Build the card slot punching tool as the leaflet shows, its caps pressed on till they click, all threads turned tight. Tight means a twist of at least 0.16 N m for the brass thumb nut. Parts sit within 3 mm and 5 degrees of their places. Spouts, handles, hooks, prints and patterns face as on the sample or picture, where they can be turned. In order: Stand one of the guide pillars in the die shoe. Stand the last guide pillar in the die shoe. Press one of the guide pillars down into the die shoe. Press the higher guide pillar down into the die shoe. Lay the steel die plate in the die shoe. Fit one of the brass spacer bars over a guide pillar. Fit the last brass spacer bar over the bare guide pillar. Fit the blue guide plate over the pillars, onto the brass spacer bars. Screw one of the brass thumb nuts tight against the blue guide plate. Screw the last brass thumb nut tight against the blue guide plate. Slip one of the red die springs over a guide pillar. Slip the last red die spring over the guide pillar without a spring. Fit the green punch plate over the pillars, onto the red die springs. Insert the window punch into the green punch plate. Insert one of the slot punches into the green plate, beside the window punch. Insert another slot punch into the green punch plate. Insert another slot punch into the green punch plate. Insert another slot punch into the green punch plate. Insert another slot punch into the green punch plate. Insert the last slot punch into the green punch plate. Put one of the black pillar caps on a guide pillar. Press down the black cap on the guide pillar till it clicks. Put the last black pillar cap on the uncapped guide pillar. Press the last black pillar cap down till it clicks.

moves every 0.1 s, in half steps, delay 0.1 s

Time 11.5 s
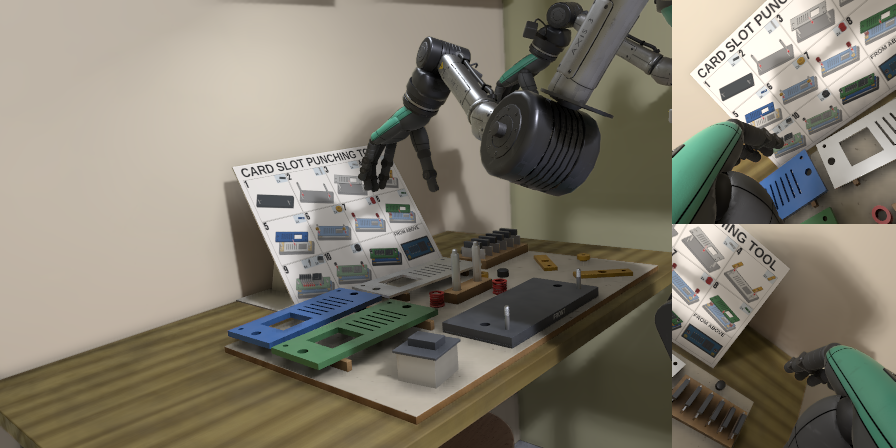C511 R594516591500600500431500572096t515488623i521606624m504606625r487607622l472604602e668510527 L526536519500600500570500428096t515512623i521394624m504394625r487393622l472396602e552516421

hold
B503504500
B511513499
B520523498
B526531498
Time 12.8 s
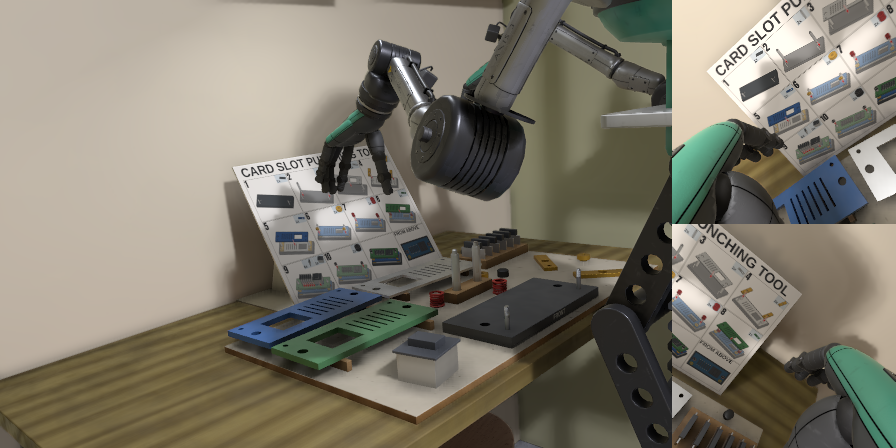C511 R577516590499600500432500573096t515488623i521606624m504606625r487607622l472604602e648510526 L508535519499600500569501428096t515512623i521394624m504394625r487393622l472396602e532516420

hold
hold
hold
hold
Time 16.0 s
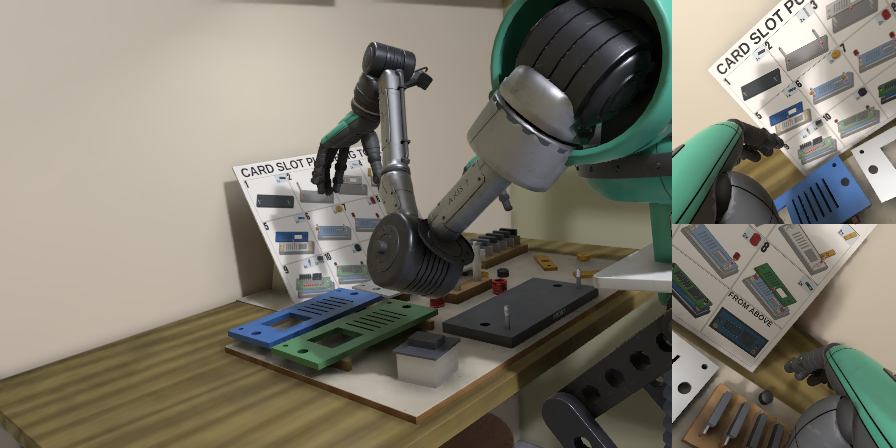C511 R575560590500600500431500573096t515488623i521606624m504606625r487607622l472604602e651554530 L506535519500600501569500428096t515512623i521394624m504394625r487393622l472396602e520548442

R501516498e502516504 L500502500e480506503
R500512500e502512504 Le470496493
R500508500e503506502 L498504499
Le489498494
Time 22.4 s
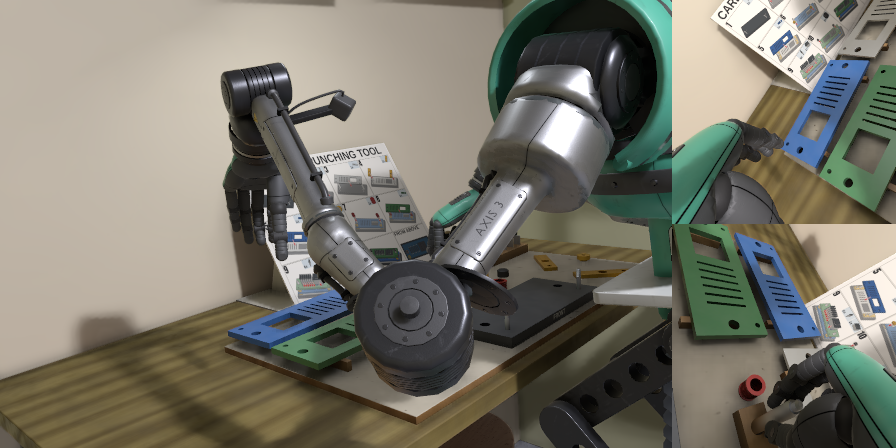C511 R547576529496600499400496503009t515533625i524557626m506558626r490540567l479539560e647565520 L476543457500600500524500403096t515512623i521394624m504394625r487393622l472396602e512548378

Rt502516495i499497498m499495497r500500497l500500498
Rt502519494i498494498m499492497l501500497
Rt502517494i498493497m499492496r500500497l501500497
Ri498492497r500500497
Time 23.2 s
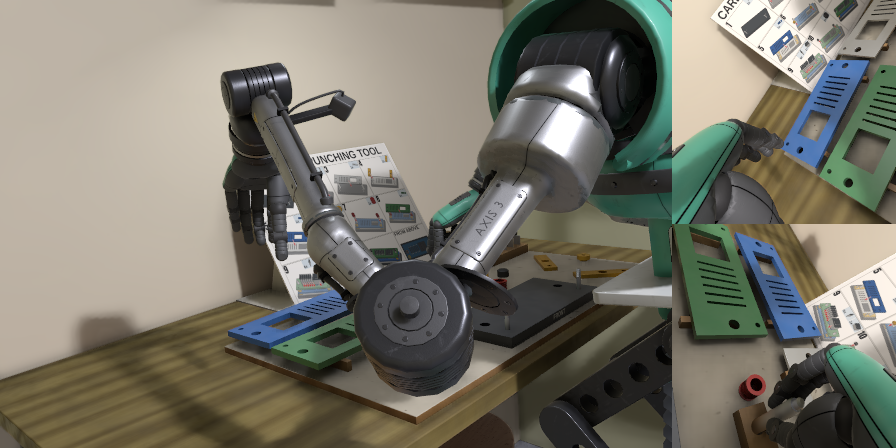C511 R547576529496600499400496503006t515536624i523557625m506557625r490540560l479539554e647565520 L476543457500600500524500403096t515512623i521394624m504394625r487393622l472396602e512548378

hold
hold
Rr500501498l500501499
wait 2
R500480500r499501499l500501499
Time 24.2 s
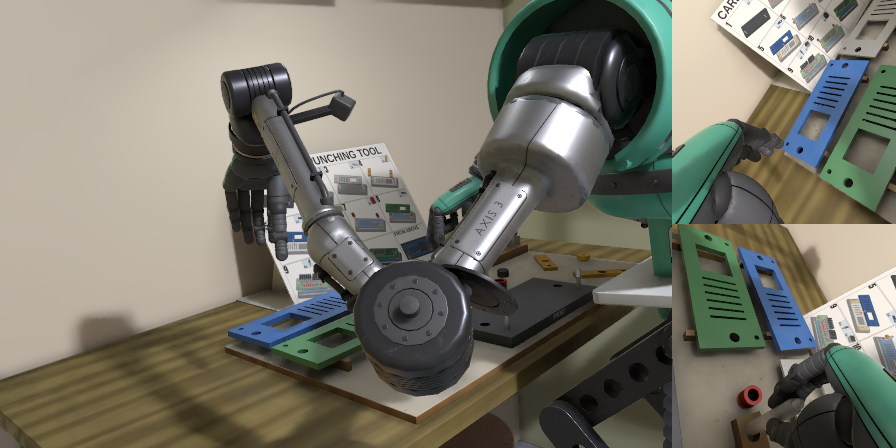C511 R547567523496600500400496496006t515536624i523557625m506557625r490542556l478542551e643565522 L476543457500600500524500403096t515512623i521394624m504394625r487393622l472396602e512548378

R505496396498466499500
R505508389498464499500
R507510390500464500500
R506508395500464500500e485512476
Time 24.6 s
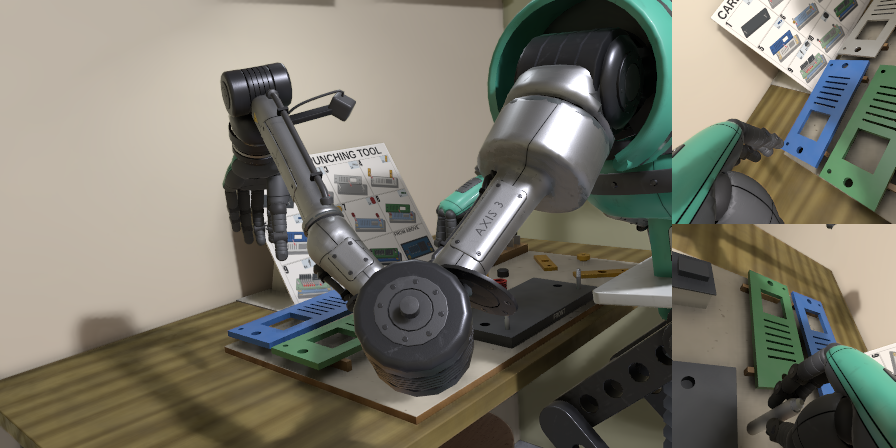C511 R548568503497600499404497474006t515536624i523557625m505557625r490542556l478542551e642566520 L476543457500600500524500403096t515512623i521394624m504394625r487393622l472396602e512548378

R505506402497466500500
R503506425497474500500
R503504452500484500500
R501502478
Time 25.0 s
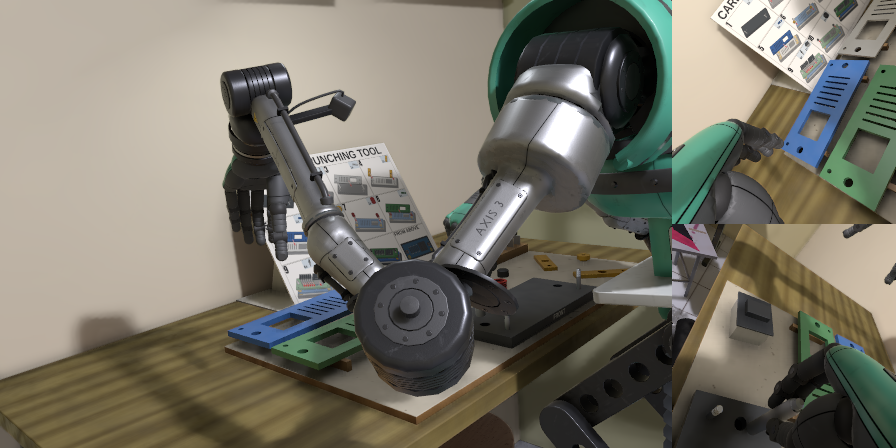C511 R548570484497600498412497453006t515536624i523557625m505557625r490542556l478542551e638568516 L476543457500600500524500403096t515512623i521394624m504394625r487393622l472396602e513548378

Rt500515495m500493497r500501500
R500498500497500500500
hold
hold
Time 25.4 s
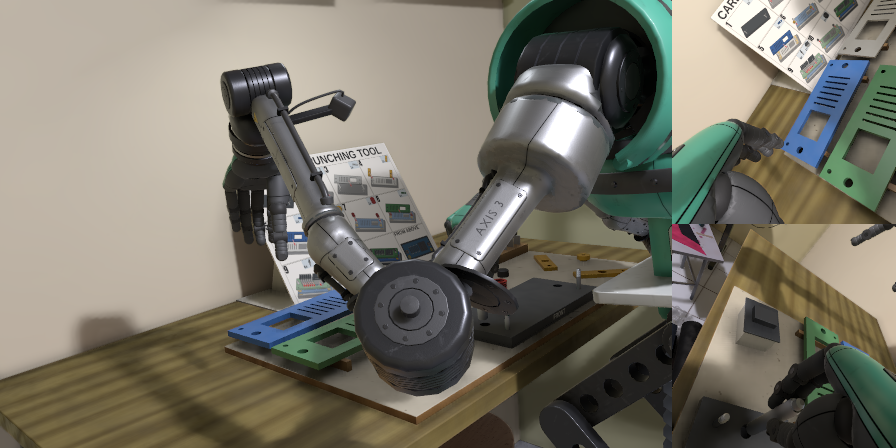C511 R548570483497600497412496452006t515536624i523557625m506558625r490543556l478542551e638568515 L476543457500600500524500403096t515512623i521394624m504394625r487393622l472396602e513548378

hold
R502500501498500499500
R500500503497500498500
R500502503495500496500
hold
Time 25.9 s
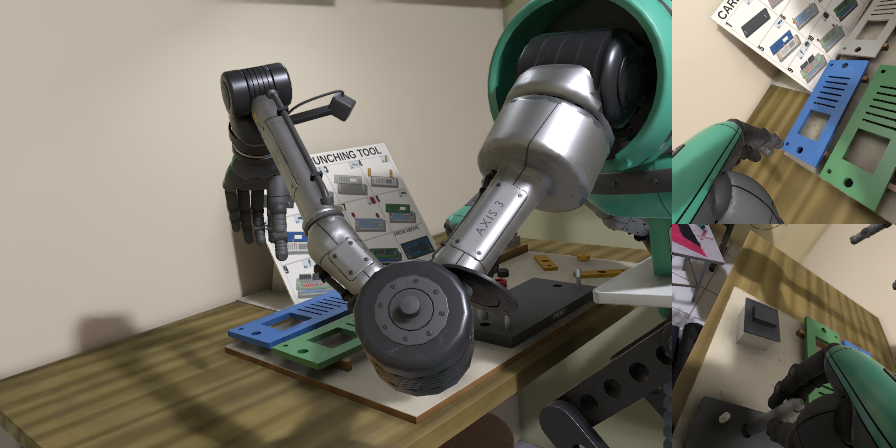C511 R549570484498600496412496452006t515536624i523557625m506558625r490543556l478542551e638568515 L476543457500600500524500403096t515512623i521394624m504394625r487393622l472396602e513548378

R502504501498500499500
R500508500
R500512500
R500512500
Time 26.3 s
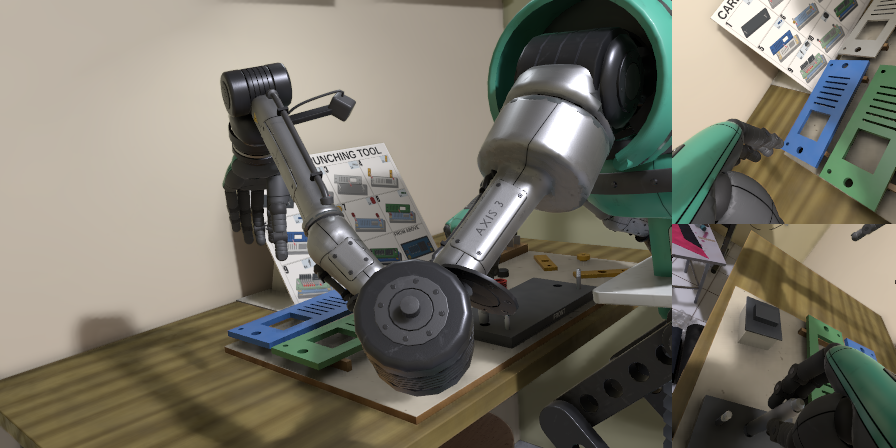C511 R549571484499600495412496452006t515536624i523557625m506558625r490543556l478542551e638568515 L476543457500600500524500403096t515512623i521394624m504394625r487393622l472396602e513548378

R500510500
R500510500
R502512501
R502512501
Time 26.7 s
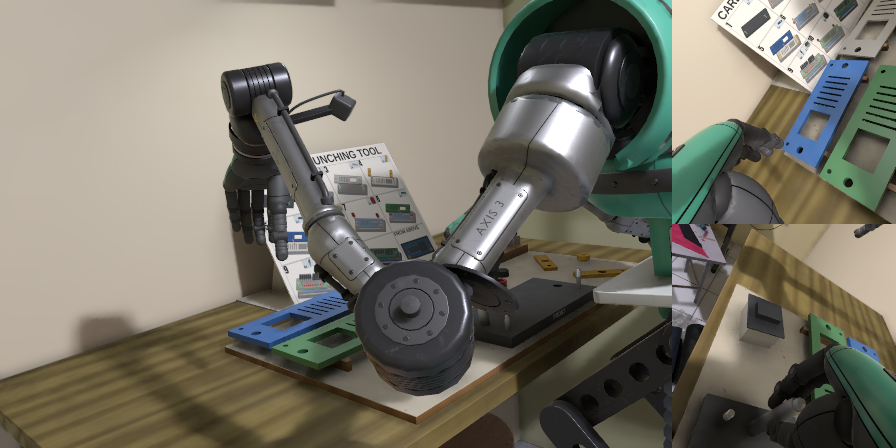C511 R549573484499600494412496452006t515536624i523557625m506558625r490543556l478542551e640568515 L476543457500600500524500403096t515512623i521394624m504394625r487393622l472396602e513548378

R500498500500500500500
hold
hold
hold
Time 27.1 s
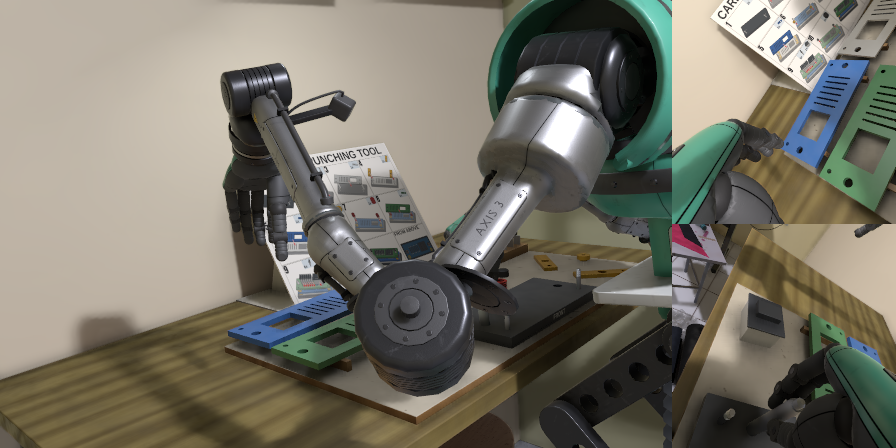C511 R549573484499600494412496452006t515536624i523557625m506558625r490543556l478542551e640568515 L476543457500600500524500403096t515512623i521394624m504394625r487393622l472396602e513548378

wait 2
R500500500t500513496
Rt500506498i499497499m500497499
Rt500499500i500501500m500501500
hold
Rt500499500i500502500m500502500
Rt500498500i500502500m500502500
Rt500496500i500504500m500504500
Rt500494500i500505500m500505500r500498503l501498504
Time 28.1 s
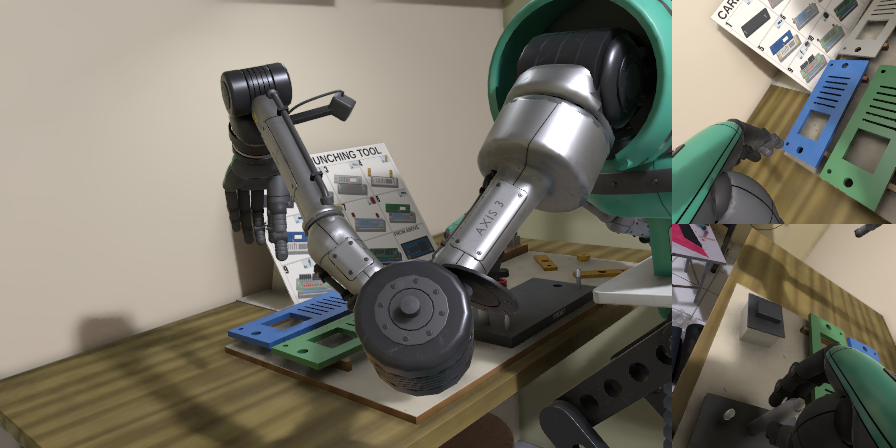C511 R549573484499600494412496452012t514533624i524560625m506561626r490543556l478542551e640568515 L476543457500600500524500403096t515512623i521394624m504394625r487393622l472396602e513548378

Rt500496500r500497504l500499503
Rm501502500r500500505l501498506
Rr500500503l500500503
Rr500500502l500500503
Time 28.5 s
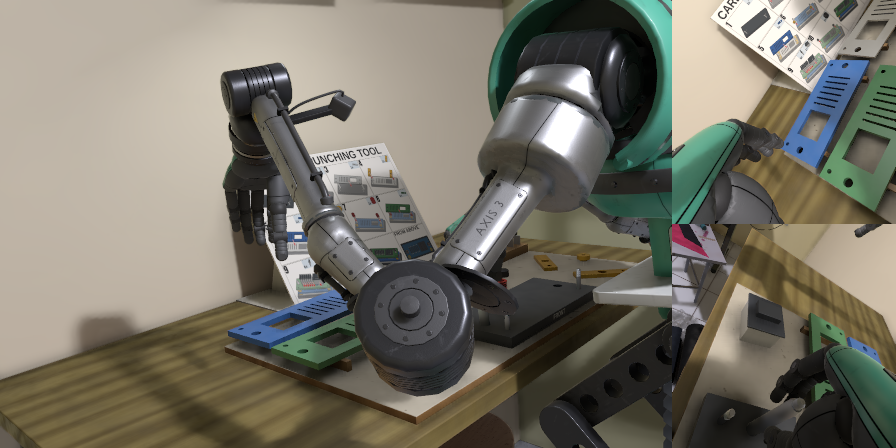C511 R549573484499600494412496452021t514529624i524565625m506565626r490541561l478540556e640568515 L476543457500600500524500403096t515512623i521394624m504394625r487393622l472396602e513548378

Rr500500502l500500502
Rr500500502
Rr500500502
Rr500500502l501500501
hold
Rr500499501
R502500501r500499501
hold
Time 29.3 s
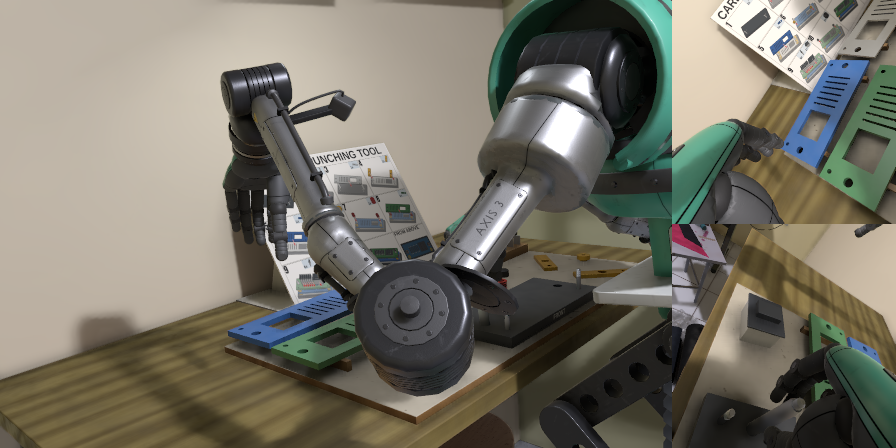C511 R549573484499600494412496452021t514529624i524565625m507565626r490541565l479540559e640568515 L476543457500600500524500403096t515512623i521394624m504394625r487393622l472396602e513548378

hold
R501480498
R500458500t501498500i500503500m500502500
R501434508500496500500t501497500i500504500m500503500
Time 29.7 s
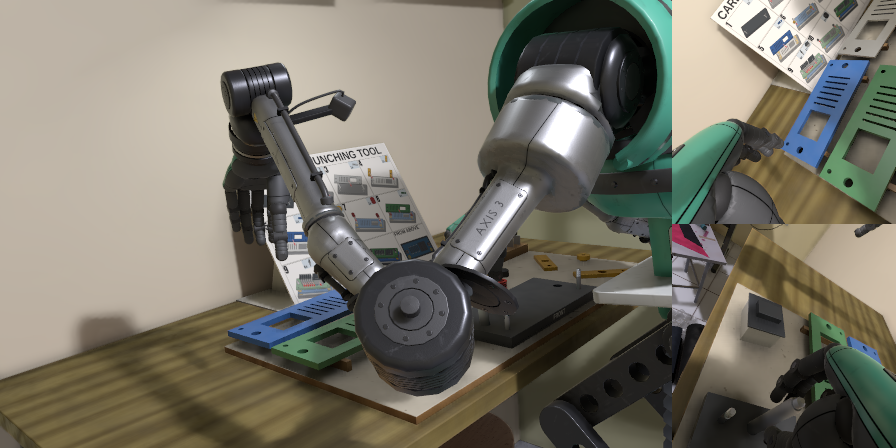C511 R549572484499600494412496452021t514529624i524565625m507565626r490540566l479540559e639568515 L476543457500600500524500403096t515512623i521394624m504394625r487393622l472396602e513548378

R503424520500490500500i500503500
R506446539501478498500
R510480560501468498500t500499500
R512500571500462500500
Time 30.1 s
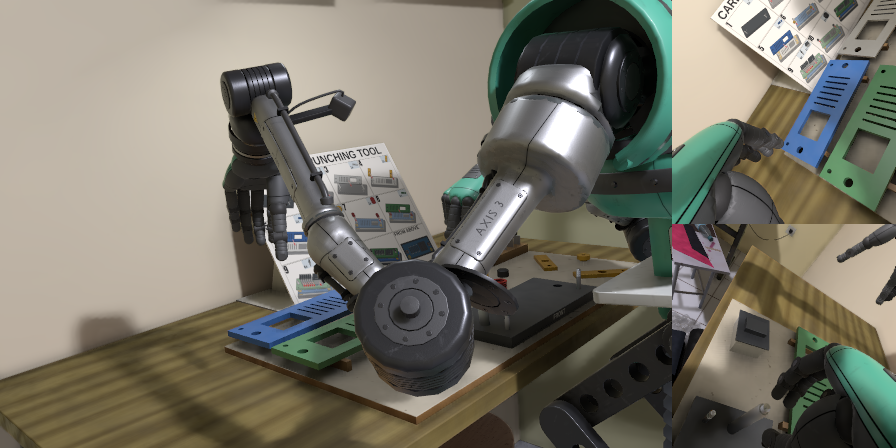C511 R550559490499600495418497443027t515526624i524568625m507568626r490540566l479540559e631564522 L476543457500600500524500403096t515512623i521394624m504394625r487393622l472396602e513548378

R512504574502462501500
R512506571502462501500e512470544
R512506571500462500500e512464551
R512506571500464500500e512456554
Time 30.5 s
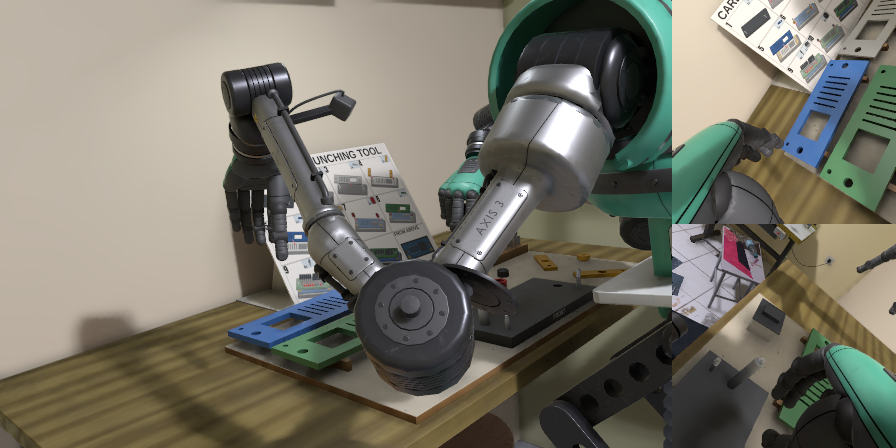C511 R552559503500600496435496424028t515525624i524568625m507568626r490540566l479540559e633560529 L476543457500600500524500403096t515512623i521394624m504394625r487393622l472396602e513548378

R512506571502464501500e509456549
R512506571502462501500e506452549
R512506571502462501500e504448548
R512506571500462500500e503444547
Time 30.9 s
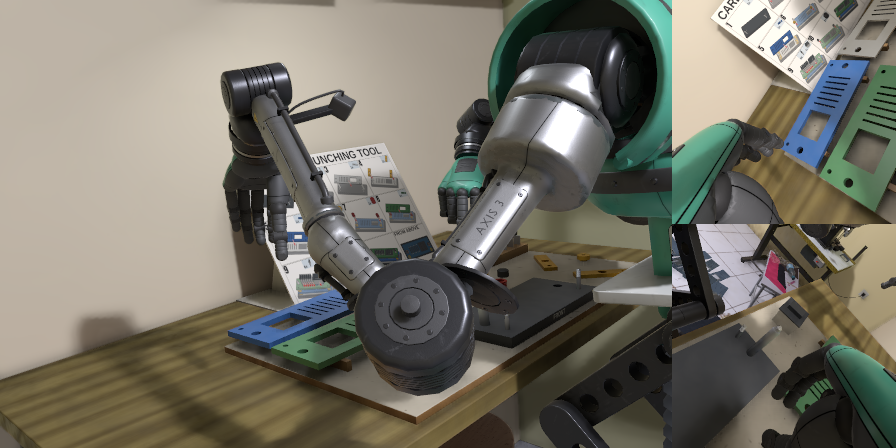C511 R555560518500600496458496409028t515525624i524568625m507568626r490540566l479540559e635551540 L476543457500600500524500403096t515512623i521394624m504394625r487393622l472396602e513548378

R512506571500462500500e499442542
R512506568502464501500e495446536
R511504563502468501500e493450530
R509504549500476500500e493462520
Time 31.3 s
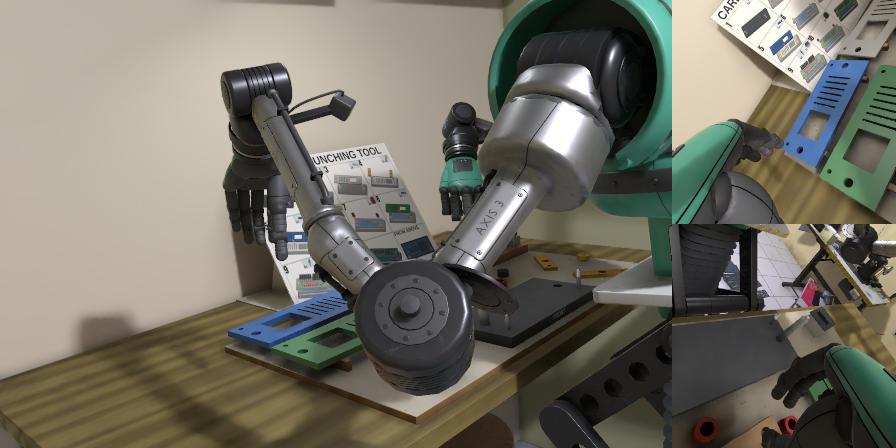C511 R558562535500600496487496401028t515525624i524568625m507568626r490540566l479540559e635536550 L476543457500600500524500403096t515512623i521394624m504394625r487393622l472396602e513548378

R506500532500484500500e493476512
R504500515500492500500e498490506
hold
hold
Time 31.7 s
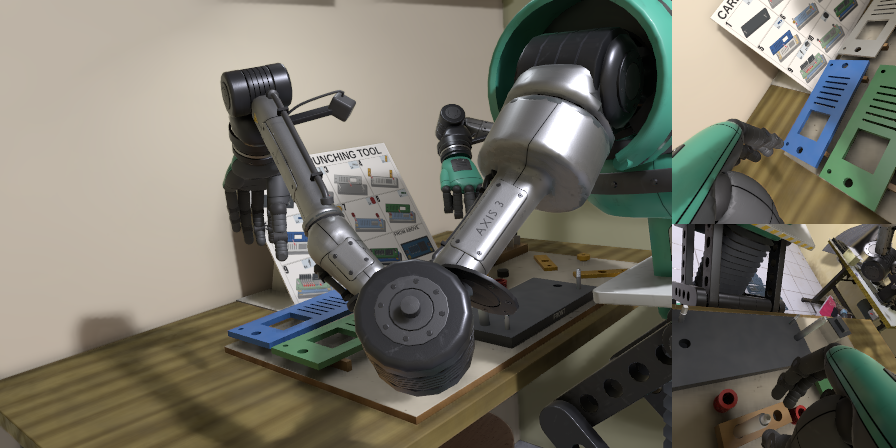C511 R559562541500600496497496400028t515525624i524568625m507568626r490540566l479540559e634533552 L476543457500600500524500403096t515512623i521394624m504394625r487393622l472396602e513548378

hold
R501516496502500501500e509496502
R502532494e515492504
R502542497e512500501
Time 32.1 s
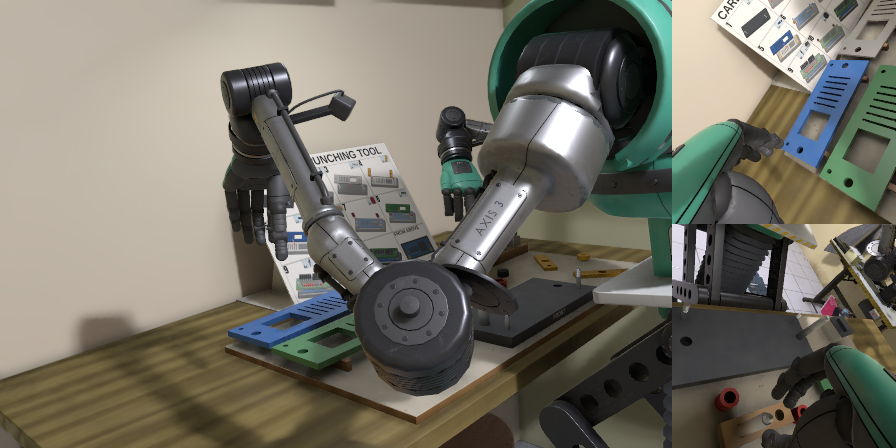C511 R559564541500600497497497400028t515525624i524568625m507568626r490540566l479540559e634533552 L476543457500600500524500403096t515512623i521394624m504394625r487393622l472396602e513548378

R502546501e508510496
R500544500
R500534500
R500518500
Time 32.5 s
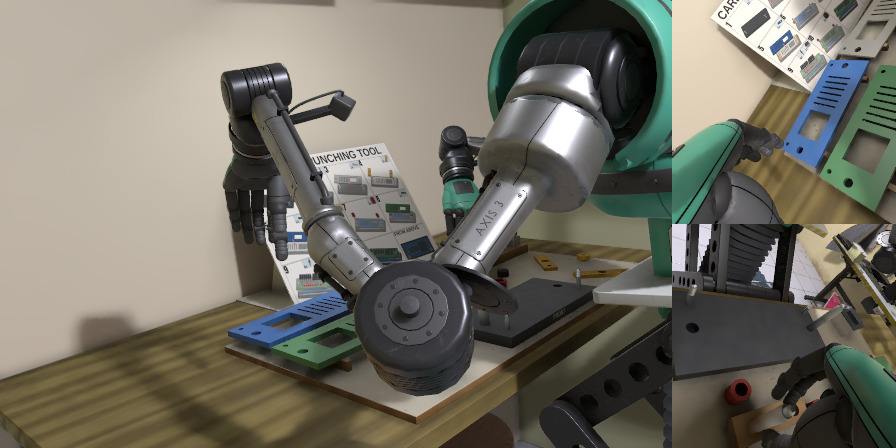C511 R559574540500600497497497400028t515525624i524568625m507568626r490540566l479540559e636534551 L476543457500600500524500403096t515512623i521394624m504394625r487393622l472396602e513548378

R501506498
hold
Rt500503500i500497500m500496500
Rt500506500i500495500m500494500
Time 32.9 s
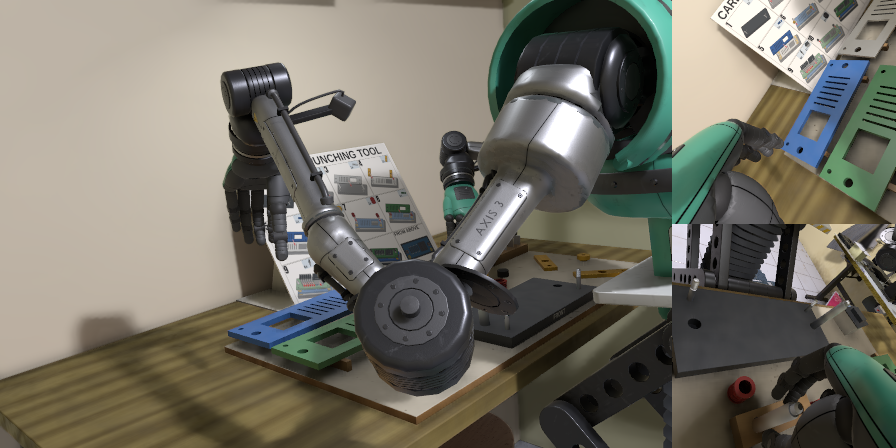C511 R559575540500600497497497400028t515525624i524568625m507568626r490540566l479540559e636535551 L476543457500600500524500403096t515512623i521394624m504394625r487393622l472396602e513548378

Ri500495500m500494500
Rt500505500i500495500m500494500
Rt500505500i500495500m500494500
Ri500495500m500494500
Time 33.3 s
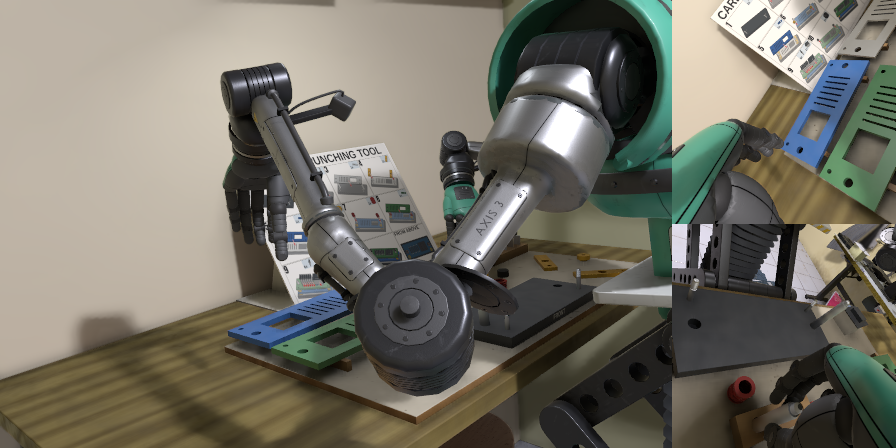C511 R559575540500600497497497400014t515532625i524562626m507560626r490540566l479540559e636535551 L476543457500600500524500403096t515512623i521394624m504394625r487393622l472396602e513548378

Rt500505500i500494500m500494499
Rt499500500i500494500m500499499
Ri500494500
Rt500507498i499498499m499496498
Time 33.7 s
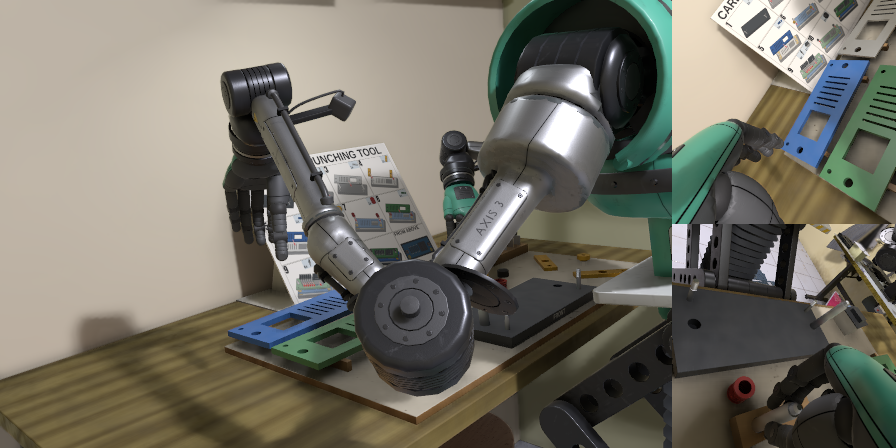C511 R559575540500600497497497400010t515532625i524555626m507557626r490540566l479540559e636535551 L476543457500600500524500403096t515512623i521394624m504394625r487393622l472396602e513548378

Rt502514496i499497498m499493498r500501498l500500498
Rt502516495m499492497r500500497
Rt502514496i499495498r500500497l501500497
Rt501512496r500500497
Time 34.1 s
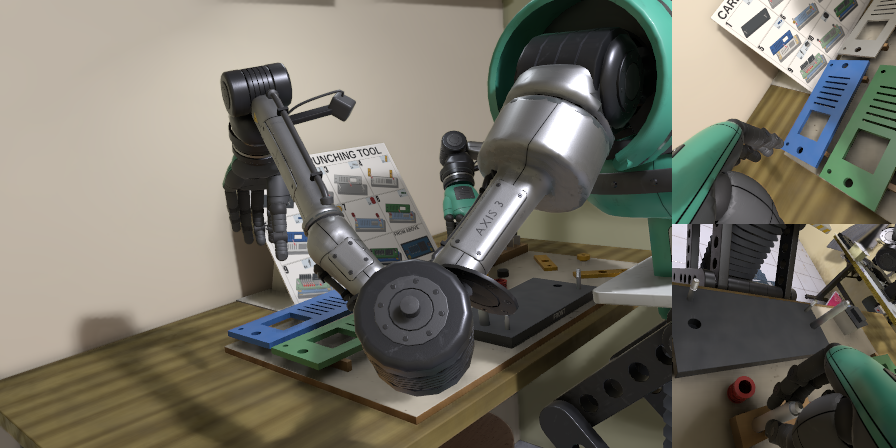C511 R559575540500600497497497400006t516535624i524556626m506556626r490540564l479540557e636535551 L476543457500600500524500403096t515512623i521394624m504394625r487393622l472396602e513548378

Rr500500497l501501498
Rr500500497l500500498
hold
R500496500t500512497m500493497r500501497l500500498
R500482500
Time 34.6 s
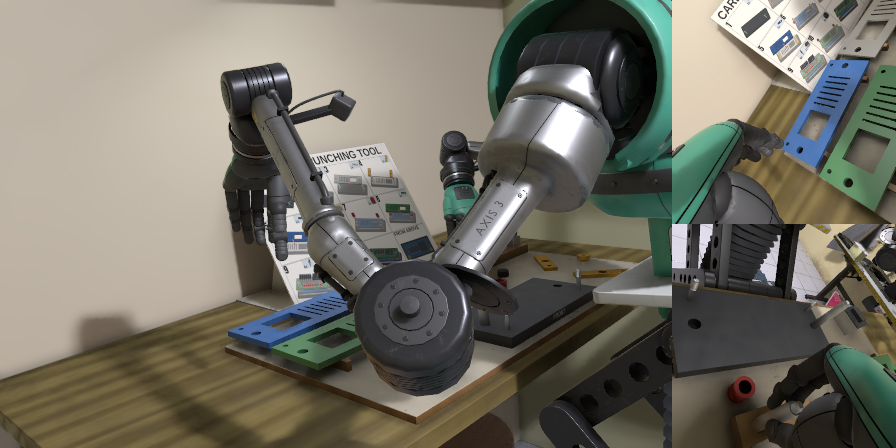C511 R559575540500600497497497400006t516535624i524556626m506556626r490540560l479540554e636535551 L476543457500600500524500403096t515512623i521394624m504394625r487393622l472396602e513548378

R503464500
R520454490500490500500r500501498l500501498
R541454478500480500500t500513496i498494498m500492497
R559472467500472500500t500514495i498493497m500492496e538486506
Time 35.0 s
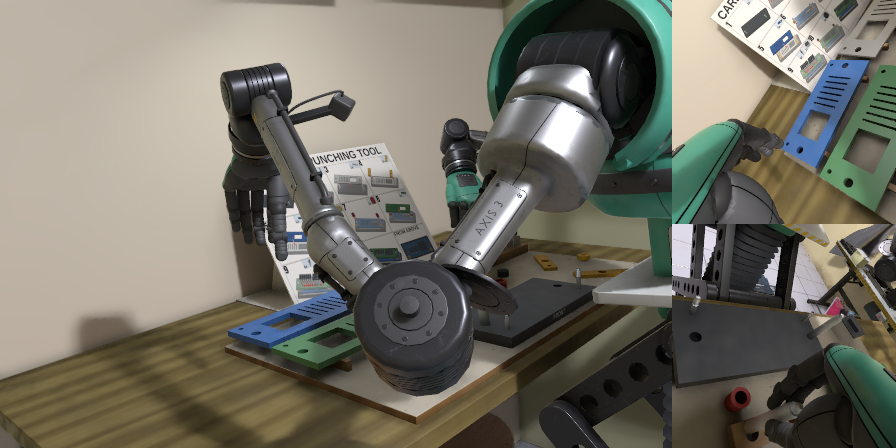C511 R562568539500600497502497400006t516535625i524556626m506557626r490541557l478541552e637533552 L476543457500600500524500403096t515512623i521394624m504394625r487393622l472396602e513548378

R573496462500466500500t500516495i498492497m500491496r499501499l500501499e548478509
R578510458500462500500t500517494e551480505
R578512458498462499500e547488500
R574510460500464497500r500501500
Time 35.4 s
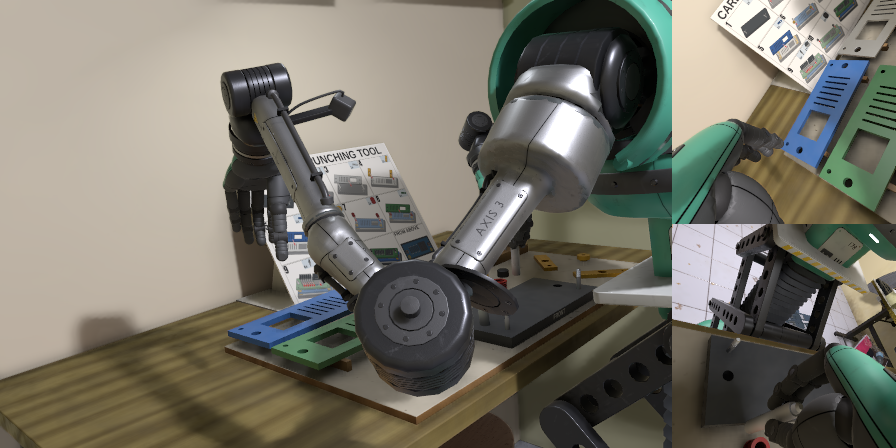C511 R579567530500600498530498405006t516535625i523556625m507556626r490542556l478542551e649529553 L476543457500600500524500403096t515512623i521394624m504394625r487393622l472396602e513548378

R567508463500468497500
R553506472498476499500
R534504481498484499500
R516502492500492500500
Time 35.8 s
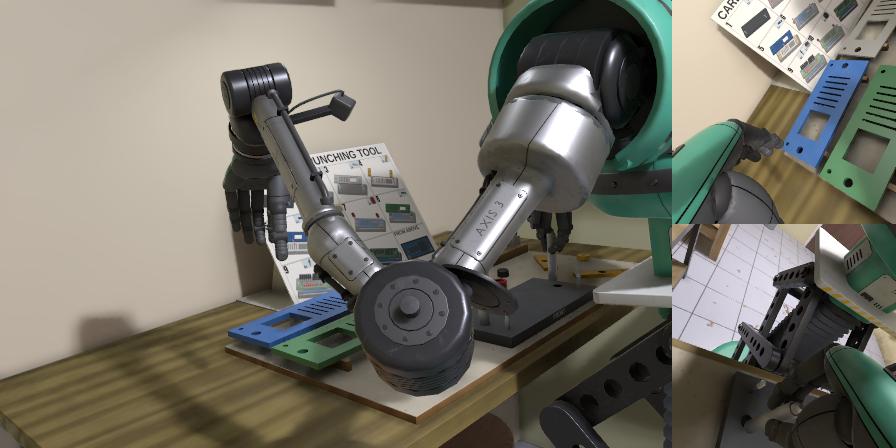C511 R590569524501600498546497411006t516535625i523556625m507557626r490543556l478542551e655528552 L476543457500600500524500403096t515512623i521394624m504394625r487393622l472396602e513548378

hold
R500500500
hold
hold
R500500500497500500500
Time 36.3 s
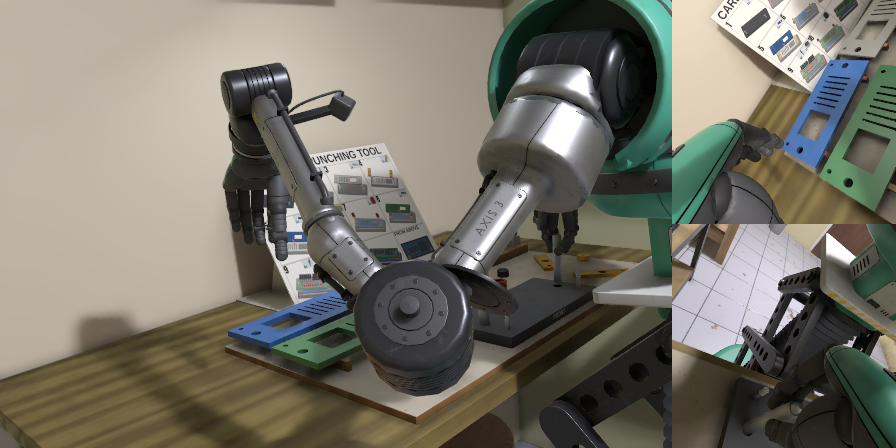C511 R591569523501600498548498412006t516535625i523556625m507556626r490543556l478542551e656528552 L476543457500600500524500403096t515512623i521394624m504394625r487393622l472396602e513548378

R499500502496500502500
R500500503498500503500
R500500503498500503500
R500504500
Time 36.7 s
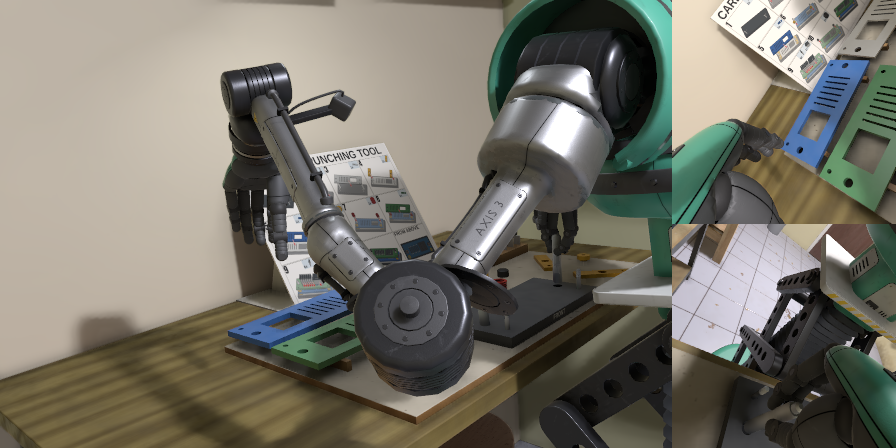C511 R591569524500600496548497412006t516535625i523556625m507556626r490543556l478542551e657528552 L476543457500600500524500403096t515512623i521394624m504394625r487393622l472396602e513548378

R500508500
R501510498
R500510500t499516494m499490495
R500510500
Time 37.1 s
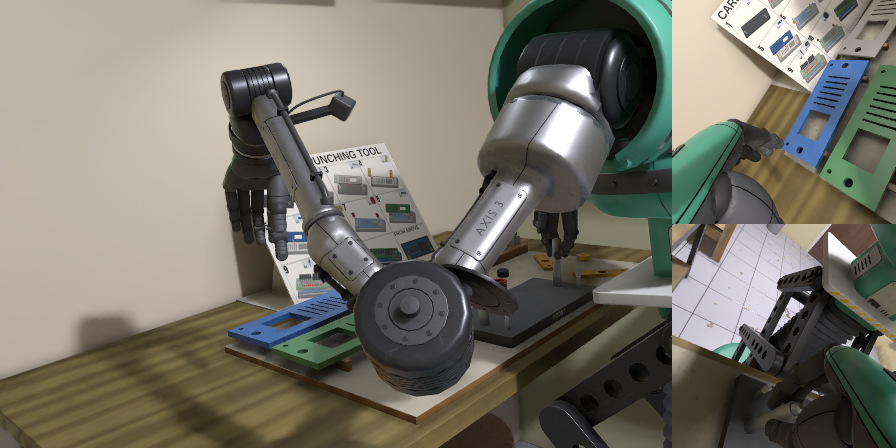C511 R591571524499600495548496412006t516535625i523556625m507556626r490543556l478542551e657528552 L476543457500600500524500403096t515512623i521394624m504394625r487393622l472396602e513548378

R500512500
R502516501
R502496501
hold
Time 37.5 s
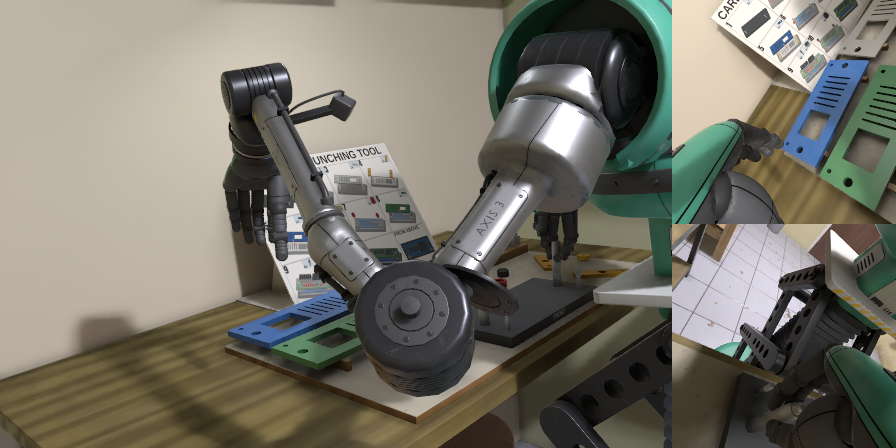C511 R591573524499600495548496412006t515535624i523555625m506556626r490543556l478542551e657529551 L476543457500600500524500403096t515512623i521394624m504394625r487393622l472396602e513548378

R500496500
hold
hold
hold
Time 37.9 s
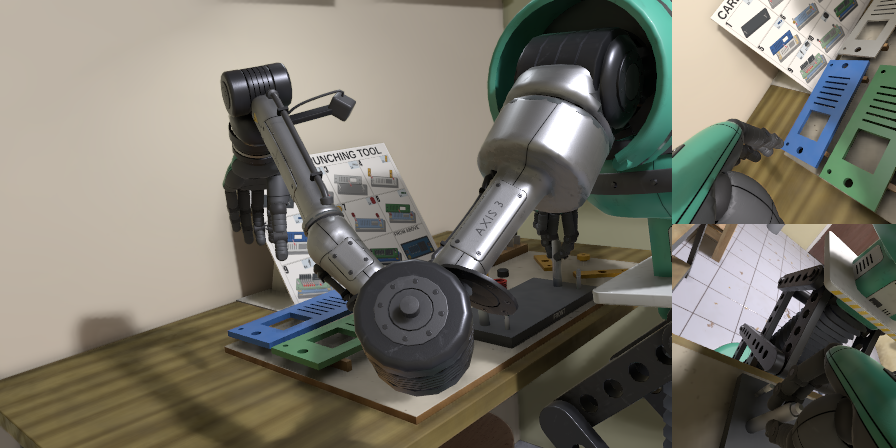C511 R591572524499600495548496412006t515535624i523556625m506556626r490543556l478542551e657529551 L476543457500600500524500403096t515512623i521394624m504394625r487393622l472396602e513548378

Rt500509497i499496499m500495498
Rt500501500i500499500m500499500
Rt500499500i500501500m500501500
Rt500499500i500502500m500502500
Rt500498500i500502500
Rt500498500i500503500m500503500
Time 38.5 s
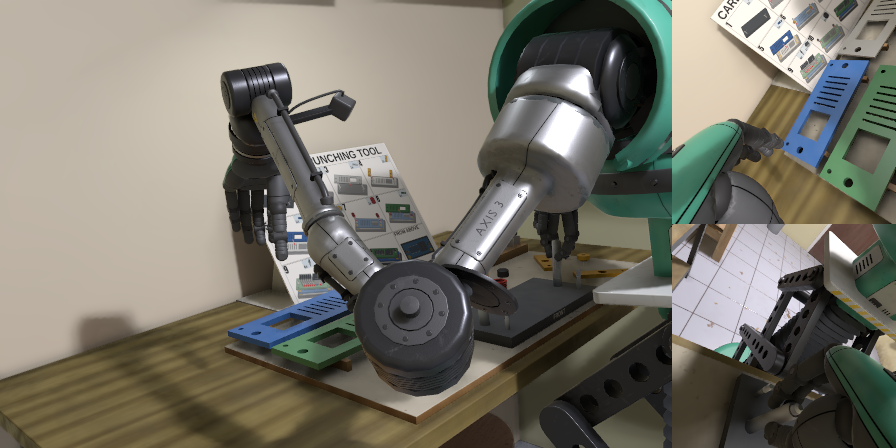C511 R591572524499600495548496412011t515532625i524558626m507558626r490543556l478542551e657528551 L476543457500600500524500403096t515512623i521394624m504394625r487393622l472396602e513548378

Rt500494499i500507499m500508499r500499502l500499501
Rt500497500i500506500r500500504l501498505
Ri500504500m500504499r500499504l500498504
Rr500498506l501498504
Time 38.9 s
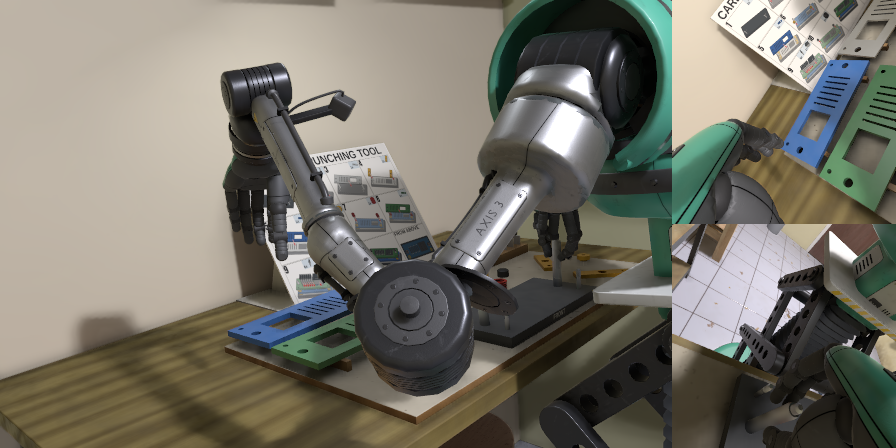C511 R591572524499600495548496412022t515528625i524564625m507566625r490542559l478540554e657528551 L476543457500600500524500403096t515512623i521394624m504394625r487393622l472396602e513548378

Rt500501500l501498503
Rm500499500r500500503l501499503
Rr500500502
Rr500500502l500500501
Rl500500501
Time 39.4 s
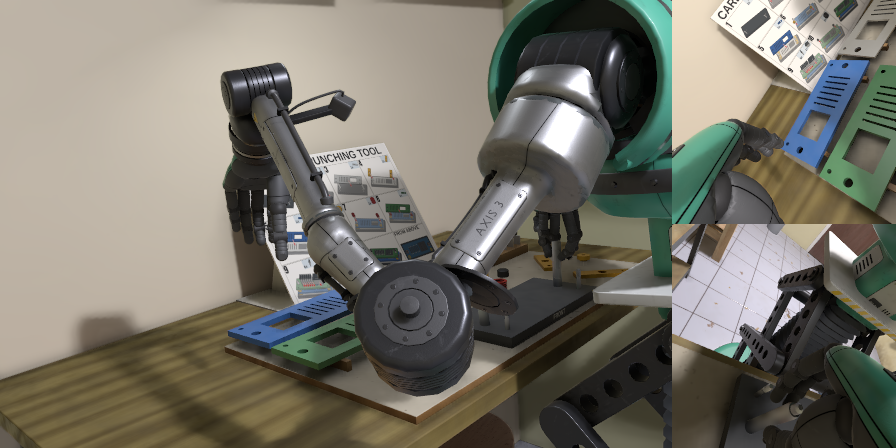C511 R591572524499600495548496412021t515529625i524564625m507565625r490541565l479538558e657528551 L476543457500600500524500403096t515512623i521394624m504394625r487393622l472396602e513548378

R500496500
R500484500l500501501
R500472500
R500460500
R500458500e498476509
